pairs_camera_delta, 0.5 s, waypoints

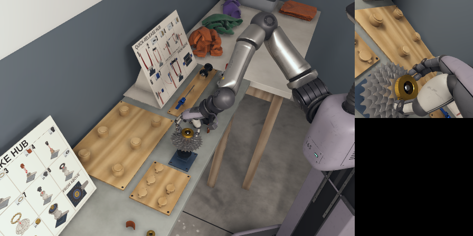R 36 49 1249, -9 75 65, -92 -31 22, 49, tips 13 9 104, 20 70 105, 5 70 106, -8 34 55. Base. Camera 1816, 10 -75 -66

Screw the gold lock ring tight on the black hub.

position x=+1 y=+0 z=+0 rotation rx=+5.8 ry=-43.3 rz=-37.1 grip=+1 thumb thumb_x=+0 thumb_y=+0 thumb_z=+0 index index_x=+0 index_y=+0 index_z=+0 middle middle_x=+0 middle_y=+0 middle_z=+0 ring ring_x=+0 ring_y=+0 ring_z=-1 | base forward=+0 left=+0 turn_left=+0.0
